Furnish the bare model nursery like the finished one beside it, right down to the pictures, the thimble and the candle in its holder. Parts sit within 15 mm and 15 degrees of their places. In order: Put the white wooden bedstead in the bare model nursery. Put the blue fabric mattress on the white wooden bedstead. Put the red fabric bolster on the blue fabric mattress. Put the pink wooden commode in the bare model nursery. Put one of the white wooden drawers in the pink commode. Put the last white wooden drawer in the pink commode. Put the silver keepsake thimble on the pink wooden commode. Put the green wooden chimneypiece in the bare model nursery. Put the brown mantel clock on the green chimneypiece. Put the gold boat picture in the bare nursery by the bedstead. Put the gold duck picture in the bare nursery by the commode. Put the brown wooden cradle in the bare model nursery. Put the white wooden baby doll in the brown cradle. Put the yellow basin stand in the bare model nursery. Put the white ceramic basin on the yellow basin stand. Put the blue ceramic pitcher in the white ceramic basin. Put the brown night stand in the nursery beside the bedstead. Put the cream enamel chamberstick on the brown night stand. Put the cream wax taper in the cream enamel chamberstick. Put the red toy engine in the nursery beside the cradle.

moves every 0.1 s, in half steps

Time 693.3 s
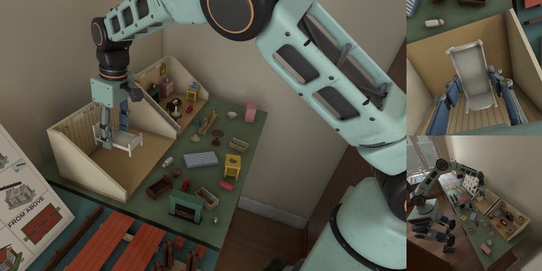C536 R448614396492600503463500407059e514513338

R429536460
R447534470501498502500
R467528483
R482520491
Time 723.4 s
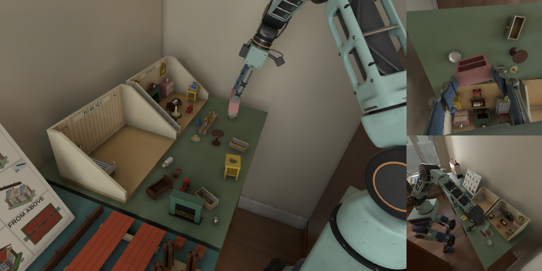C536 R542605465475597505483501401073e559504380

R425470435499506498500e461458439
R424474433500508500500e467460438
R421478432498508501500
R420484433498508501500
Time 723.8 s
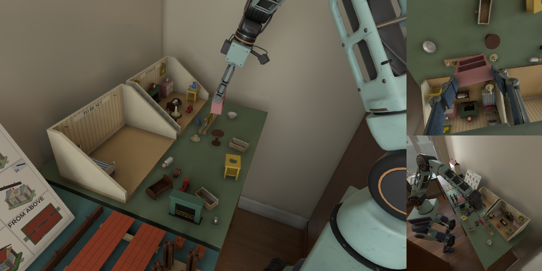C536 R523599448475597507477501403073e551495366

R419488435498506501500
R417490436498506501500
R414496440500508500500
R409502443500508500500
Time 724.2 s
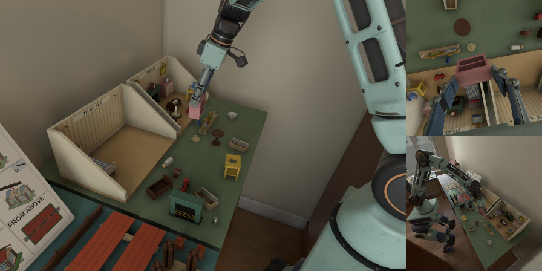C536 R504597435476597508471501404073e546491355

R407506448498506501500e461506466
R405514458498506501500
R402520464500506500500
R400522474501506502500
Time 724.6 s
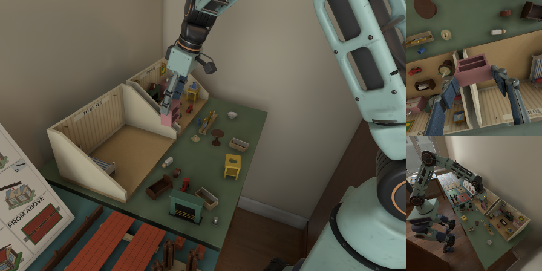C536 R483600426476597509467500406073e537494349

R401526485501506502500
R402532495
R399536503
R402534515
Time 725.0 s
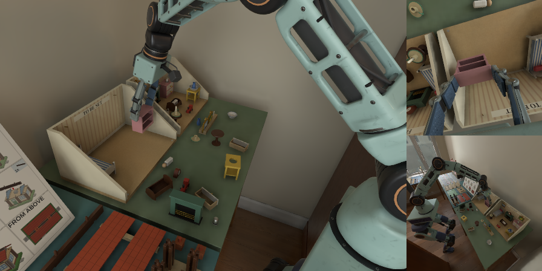C536 R461607425477597509465500406073e525505351

R408532521
R422528523
R437522522
R456512520
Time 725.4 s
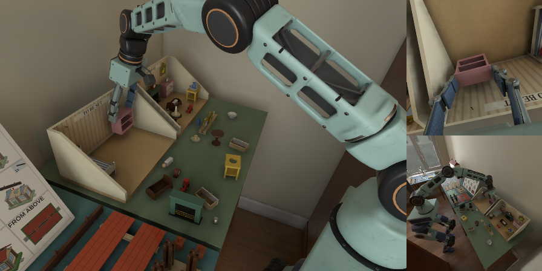C536 R445613430477597509465500406073e517521357

R475508512
R489502505
R496500502
hold
hold
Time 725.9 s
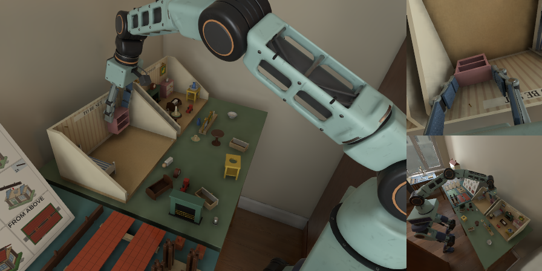C536 R443614431476597509465500406073e516525359

R501504502500502500500
R501508502
R501516502
R502524499501500502500
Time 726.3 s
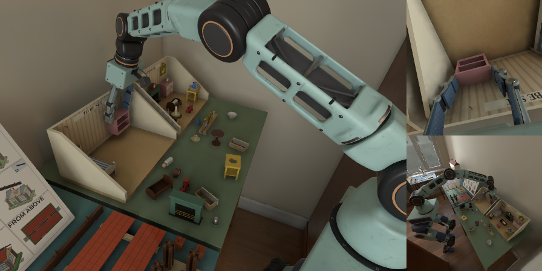C536 R443615431476597510464500407073e515526360

R502524499
R500518500e494510496
R500514500
R500510500500500500510
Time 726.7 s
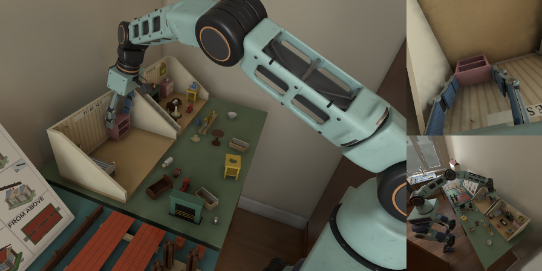C536 R443620431475596510464500407073e515528359

R500504500500500500507
hold
hold
hold
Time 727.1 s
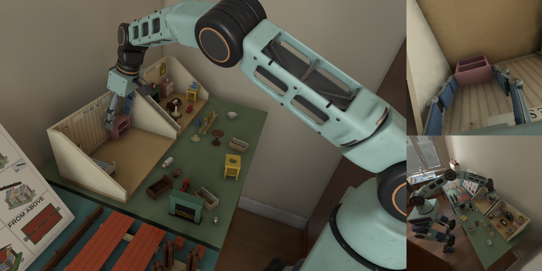C536 R443620431475596510464500407080e514528359

hold
R502486499
R507472496
R526470489
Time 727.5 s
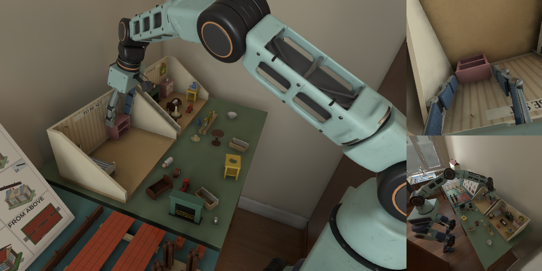C536 R444617431475596510464500407080e515526359

R546476484500500500497
R572470475
R593464467499500498500
R607456467499496498500
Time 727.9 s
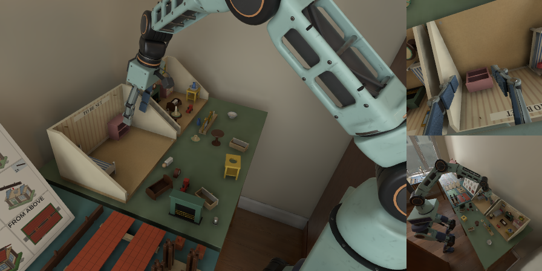C536 R462610425475596510464501407077e523509352

R609454472500492496500e559418466
R615450479503478492500e562428472
R613450484504464489500e564440484
R616454496503454487500e564452495
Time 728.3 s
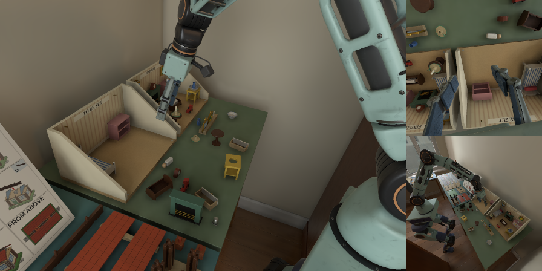C536 R486599420477597508483504401077e537492346

R619460506502448486500
R622468515502444486500
R621478523503442487500
R621496532503438487500
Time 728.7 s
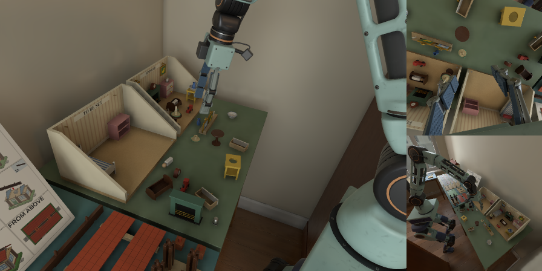C536 R512593423484599503526507404077e551485348

R618516535501438488500
R610542537499440489500
R602560534500442491500
R590576529499446494500e506532557
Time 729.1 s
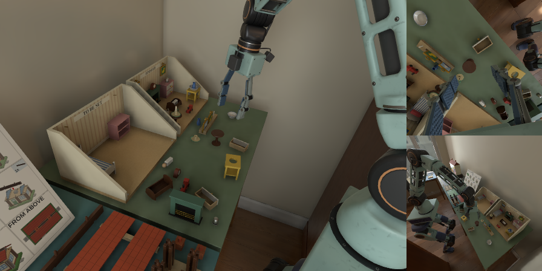C536 R536603431491600497566504425077e557487358

R579586523497450495500
R559582515499460494500
R542572508500472496500
R522552500499484498500
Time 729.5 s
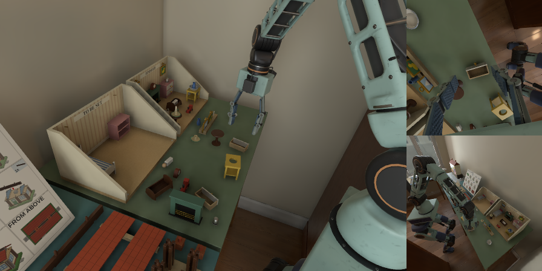C536 R548620434495600493584500445077e558495370

R511534499500492500500
R504514500
hold
hold
hold
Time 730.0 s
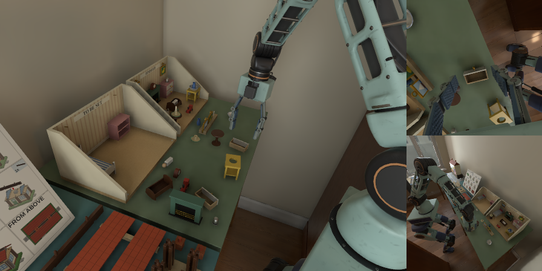C536 R549623434495600493585500447077e558497372

R498506501
R497516499
R499530498
R499538498
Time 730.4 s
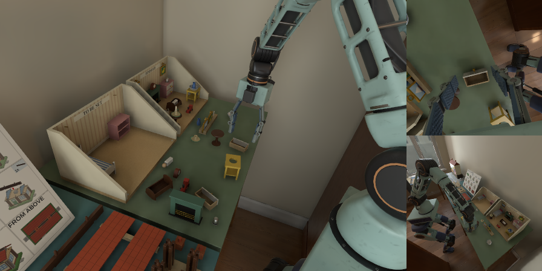C536 R549628434495600493585500447077e557498374

R499538498
R499532498
R500522500
R500516500
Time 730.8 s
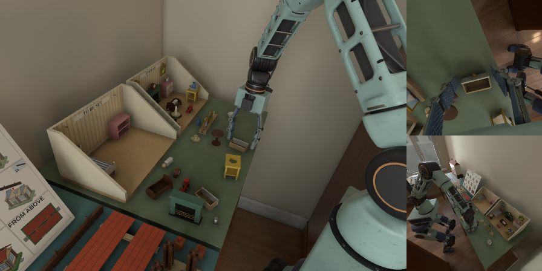C536 R548634433495600493585500447077e557502377

hold
hold
R500498500500498500478
R500500500
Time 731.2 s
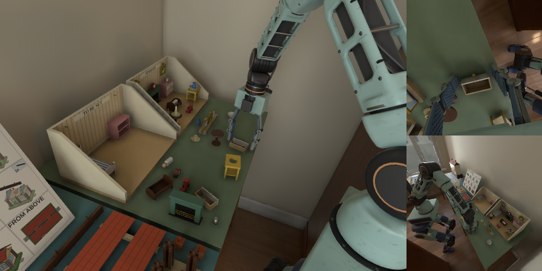C536 R548635433495600493585500448072e557502377

hold
hold
hold
hold
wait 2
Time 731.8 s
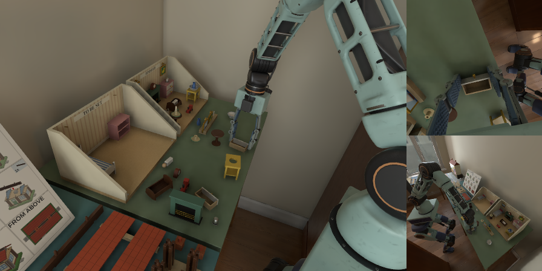C536 R548635433496600493585500448059e557502377

R500486500
R499470498500502500500
R494450492502508499500e496472469
R484438486502514499500e492464457
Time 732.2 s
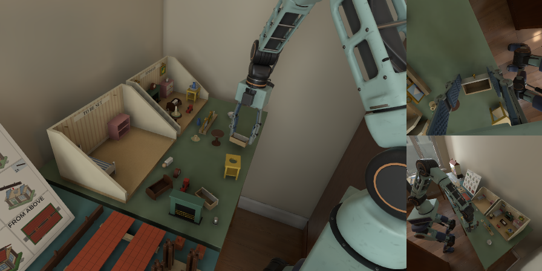C536 R547627432495600494583501444059e557499374

R464444473501526502500e488464450
R445462461501538502500
R421482450502550504500
R404496447503560505500
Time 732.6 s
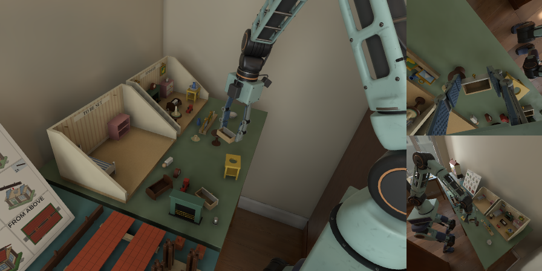C536 R533620423491600498561504421059e553492362

R399506454501566506500
R400510465500566509500
R400512474501568511500
R398514479499570512500e443518466
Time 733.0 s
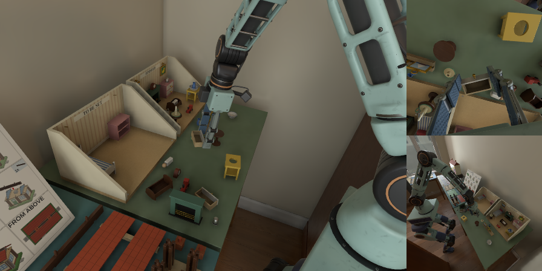C536 R511622416485599505514507401059e544492354

R394518488497568513500e438526470
R391518496497566513500
R386518505498564514500
R385516512498558514500
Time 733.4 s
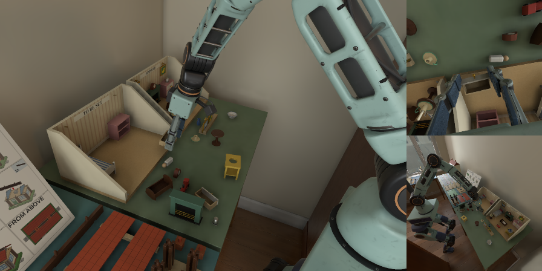C536 R490625415481598510471504405059e530499348

R388516522496544511500
R393514527497528508500
R407512528500514504500
R428508525502504504500
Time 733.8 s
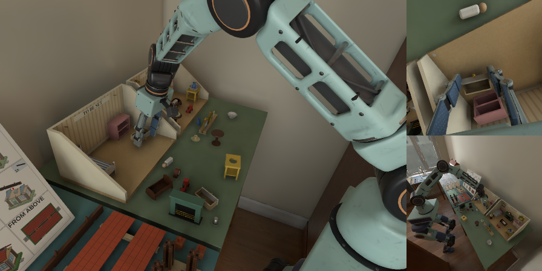C536 R465629421479597513448501414059e518512347

R452506520
R472504512e487524504
R487500506
hold
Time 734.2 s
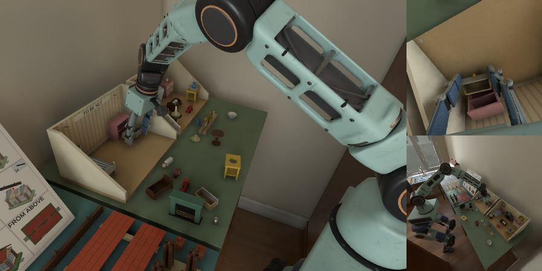C536 R459629423478596514449500414059e514518348

hold
hold
R496502502499502498500
R494504505
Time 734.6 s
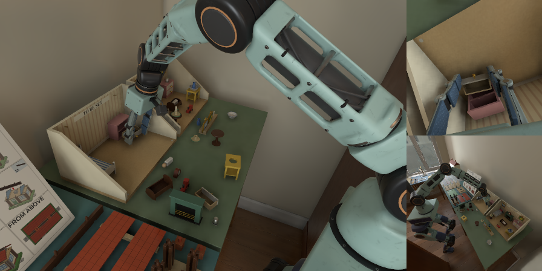C536 R459629423478597514448500415059e514518348

R489506505
R489508505
R489504505500500500500
R493502504
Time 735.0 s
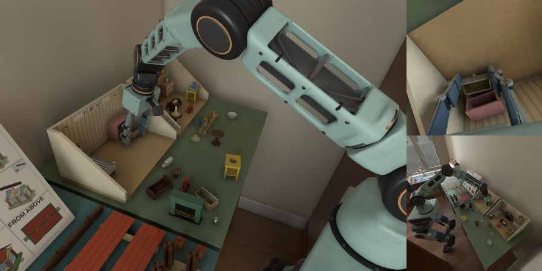C536 R456631425479597514448501415059e513521349

R496500500
R496500497
hold
R497500499
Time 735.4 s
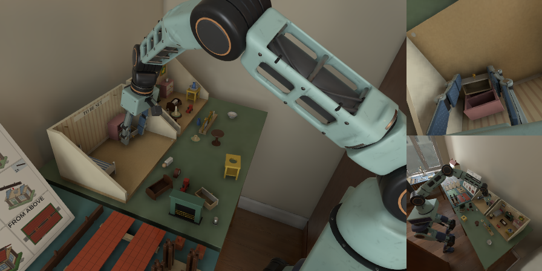C536 R456631424479597514448501415059e513522349

R495498503498496496500
R492496506497494495500
R489496510496490491500
R488496512493484486500
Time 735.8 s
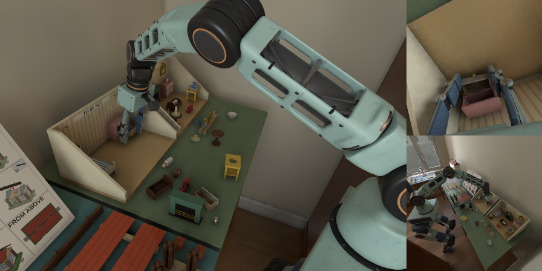C536 R454630426484598510454501411059e512526352

R487496513493484486500
R487496511494484487500
R490496507496488491500
R492498506496494493500
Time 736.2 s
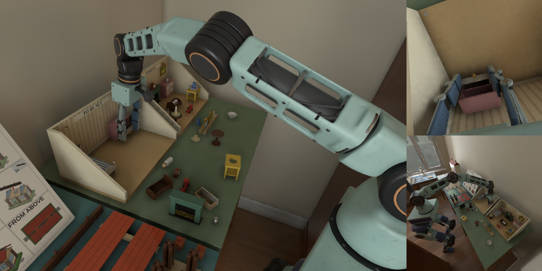C536 R451629428492600504463501407059e511536359

R495500503
R498502501500498500500
R500500500
hold
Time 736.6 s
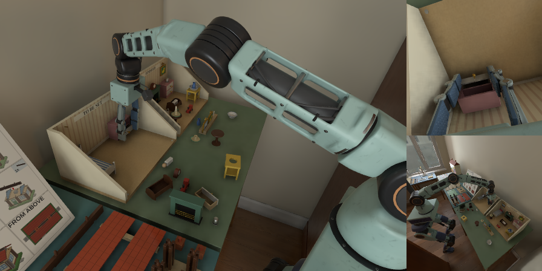C536 R451629428493600504464501407059e511538360

R500498500500500500510
R500500500500500500507
hold
hold
hold
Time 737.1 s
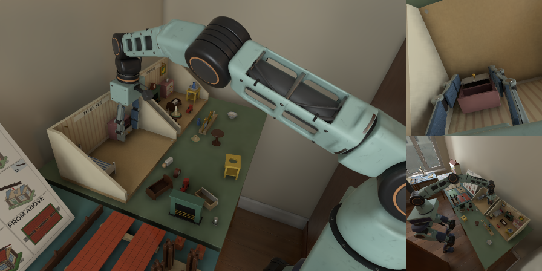C536 R451629428493600504464501407066e511538360

R505498497
R511496495
R513494494
R511496495
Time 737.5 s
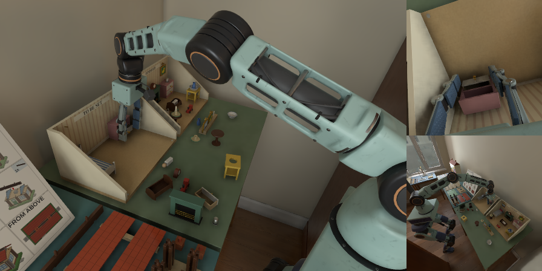C536 R453628427493600504464501407066e511535359

hold
hold
hold
R500500500500500500462
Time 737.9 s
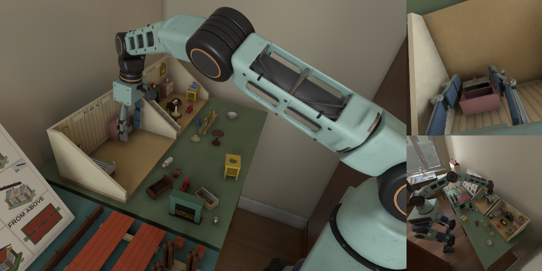C536 R453628427493600504464501407066e511534358

hold
hold
hold
hold
